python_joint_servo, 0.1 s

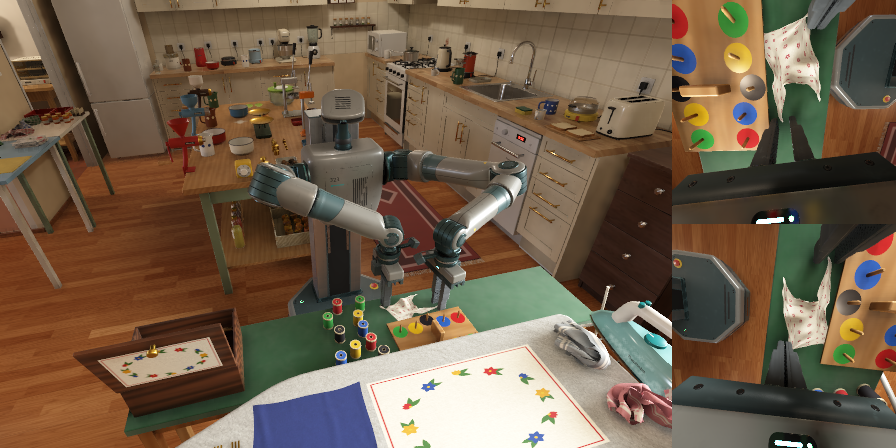R joints 117 13 -120 102 -67 63 -13, 562 -20 820, 0 0 -100, 100 -2 0, 2. L joints 103 30 -104 99 100 -82 -16, 610 137 812, -1 1 -100, -99 -13 1, 20. Torso joints 524. Base. Camera 1322 -366 1633, -82 21 -54, 27 96 -3
right.servo_j([2.049, 0.233, -2.101, 1.787, -1.166, 1.108, -0.220])
right.gripper.move(0.002)
left.servo_j([1.799, 0.526, -1.809, 1.729, 1.751, -1.438, -0.276])
left.gripper.move(0.020)
torso.move(0.524)
base.move(0.000, 0.000, 0.000)

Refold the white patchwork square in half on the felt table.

right.gripper.move(0.000)
left.servo_j([1.799, 0.524, -1.812, 1.733, 1.744, -1.437, -0.269])
left.gripper.move(0.017)
